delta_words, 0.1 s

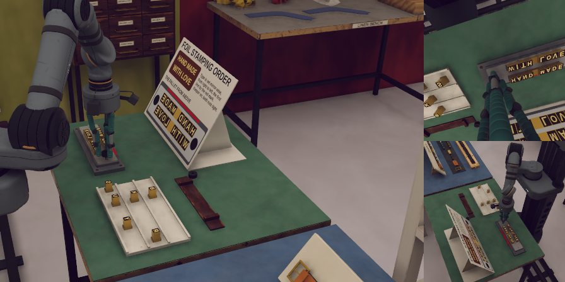R -290 806 1454, 0 100 -1, -76 0 65, 23. Base. Camera 853, 1 47 88, 100 -2 0

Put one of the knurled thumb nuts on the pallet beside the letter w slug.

R down 1 tipaway 0 close 9 B500500500
